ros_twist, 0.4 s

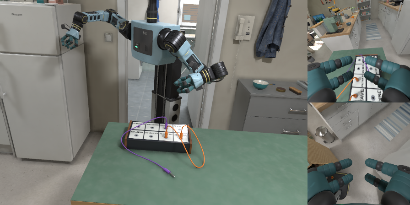R 449 -373 1210, 54 8 -84, 14 -99 0, 24, tips 19 -20 109, 19 20 109, -19 20 109, -19 -20 109. L 232 427 1153, 78 -47 -41, -58 -79 -20, 23, tips 19 19 109, 19 -19 109, -19 -19 109, -19 19 109. Base. Camera 943 1149 1534, -58 -71 -41, -79 62 5

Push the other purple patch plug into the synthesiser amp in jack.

right_twist: {linear: {x: 0.000, y: 0.000, z: 0.000}, angular: {x: 0.00, y: 0.00, z: 0.00}}
right_gripper: {position: 0.024}
right_thumb: {thumb_x: 0.000, thumb_y: 0.000, thumb_z: 0.000}
right_index: {index_x: 0.000, index_y: 0.000, index_z: 0.000}
right_middle: {middle_x: 0.000, middle_y: 0.000, middle_z: 0.000}
right_ring: {ring_x: 0.000, ring_y: 0.000, ring_z: 0.000}
left_twist: {linear: {x: 0.094, y: 0.042, z: -0.087}, angular: {x: 0.64, y: 0.30, z: -0.14}}
left_gripper: {position: 0.022}
left_thumb: {thumb_x: 0.000, thumb_y: 0.000, thumb_z: 0.000}
left_index: {index_x: 0.000, index_y: 0.000, index_z: 0.000}
left_middle: {middle_x: 0.000, middle_y: 0.000, middle_z: 0.000}
left_ring: {ring_x: 0.000, ring_y: 0.000, ring_z: 0.000}
cmd_vel: {linear: {x: 0.000, y: 0.000}, angular: {z: 0.000}}
